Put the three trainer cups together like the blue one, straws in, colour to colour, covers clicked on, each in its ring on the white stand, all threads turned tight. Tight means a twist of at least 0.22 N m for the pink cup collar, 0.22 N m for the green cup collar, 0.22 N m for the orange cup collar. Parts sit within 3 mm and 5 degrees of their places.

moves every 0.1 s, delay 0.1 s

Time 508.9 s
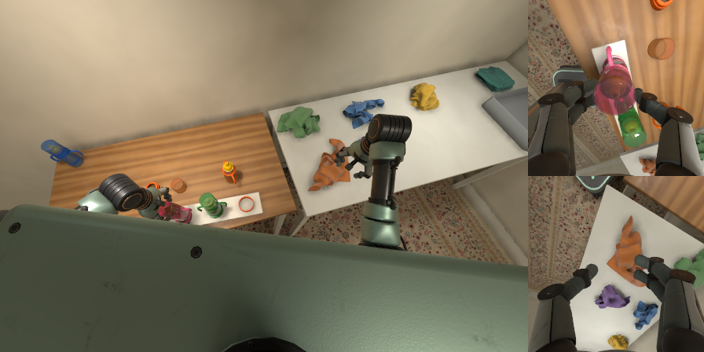C566 R577655329499600507431494572051t500465645i512533646m488534646e570624250 L419671297499599511510489599046t500531645i512468646m488468647e379588226

L501505499499499501500
L502506500
L501506500
L501506499
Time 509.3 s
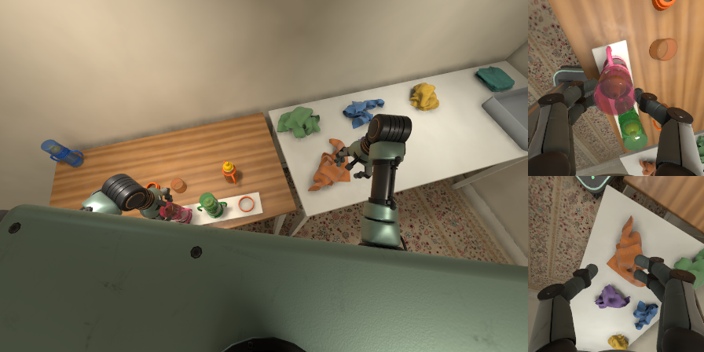C566 R577655329499600507431494572051t500465645i512533646m488534646e570624250 L419673297499599510509490599046t500531645i512468646m488468647e383593225

L501504498
L501503496
L501502497499500500500
L501502501497500500500
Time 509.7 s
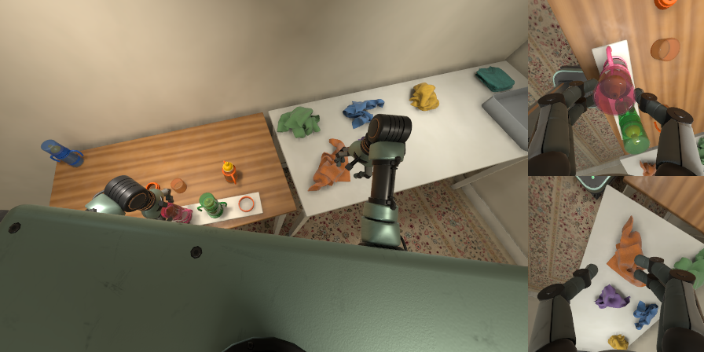C566 R577655329499600507431494572051t500465645i512533646m488534646e570624250 L419674297499599510509490599046t500531645i512468646m488468647e384594224

L500501504496500499500
L499502505496500499500
L499502505496500500500
L500502505496500499500
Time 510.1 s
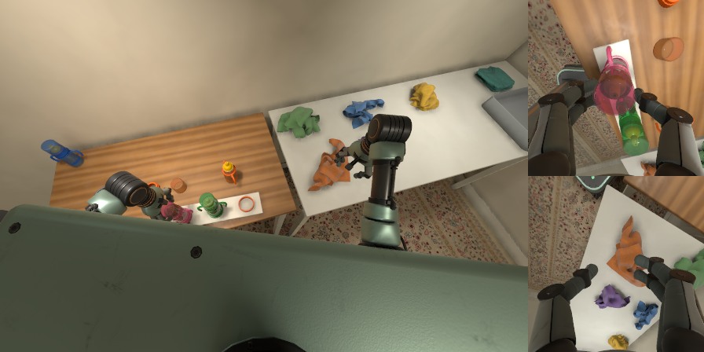C566 R577655329499600507431494572051t500465645i512533646m488534646e570624250 L418675298500600505509495599046t500531645i512468646m488468647e385597226

L500502504496500499500
L500504503497500499500
L501505503
L500505502499500500500
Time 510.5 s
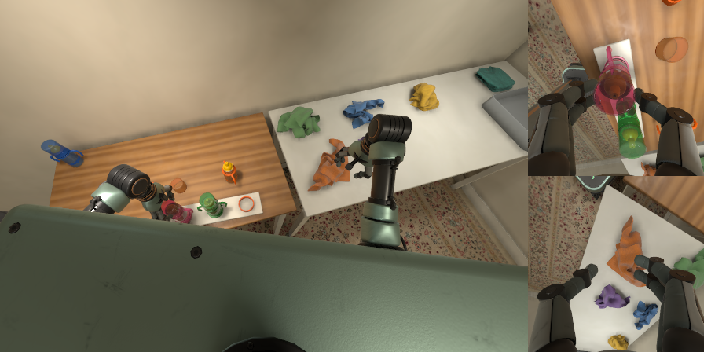C566 R577655329499600507431494572051t500465645i512533646m488534646e570624250 L418676300501600499509500600046t500531645i512468646m488468647e389602228

L500505501
L500505500
L501504499
hold
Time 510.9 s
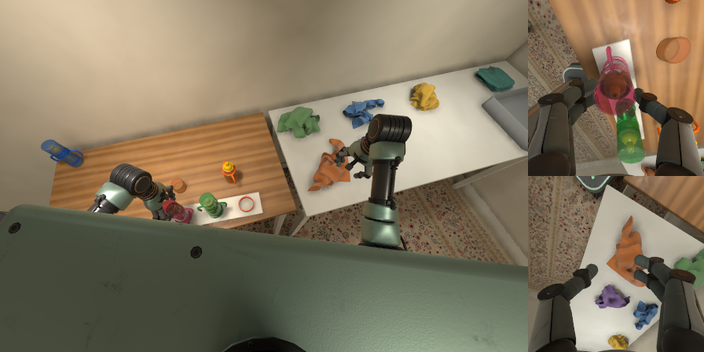C566 R577655329499600507431494572051t500465645i512533646m488534646e570624250 L418678301501600498509501600046t500531645i512468646m488468647e391603229

L500500499
hold
hold
hold
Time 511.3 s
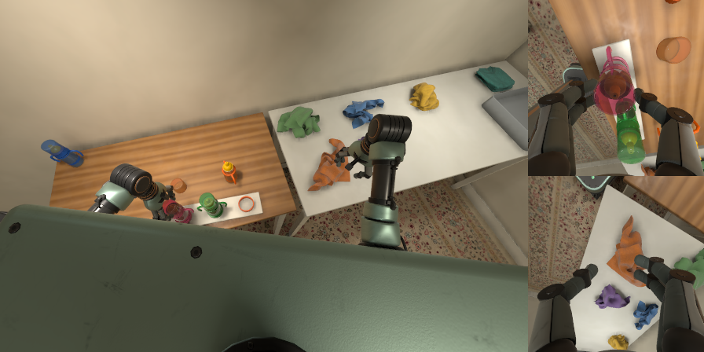C566 R577655329499600507431494572051t500465645i512533646m488534646e570624250 L418678301501600498509501600046t500531645i512468646m488468647e391603229

hold
hold
L501501499500501500500t500478494i500518496m500518496
Lt500498500i500502500m500502500
Lt500501500i500499500m500499500
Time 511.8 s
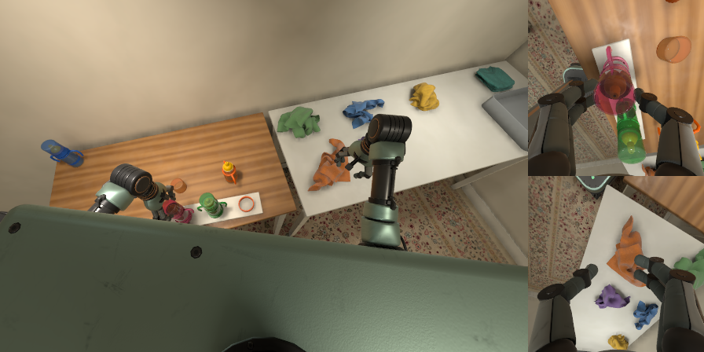C566 R577655329499600507431494572051t500465645i512533646m488534646e570624250 L418678301501600498510502599049t500533645i512467647m488467647e391603229

Lt500502500i500498500m500498500
L500499499500499500500t500503500i500497500m500497500
L500495499t500506500i500494500m500493500
L500490499t500507500i500494500
L500486499500499500500t500505500i500496500m500496500
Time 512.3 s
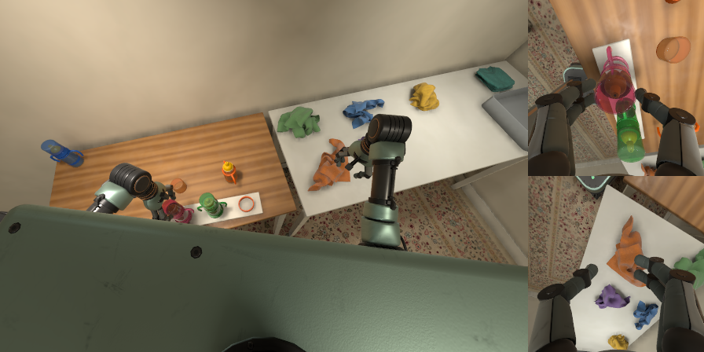C566 R577655329499600507431494572051t500465645i512533646m488534646e570624250 L418676301501600498509502600058t500538645i512462647m488462647e388601229

L498483501501495501500
L494482505501488501500i500499500m500499500
L486485512501479501500
L476491518501471501500
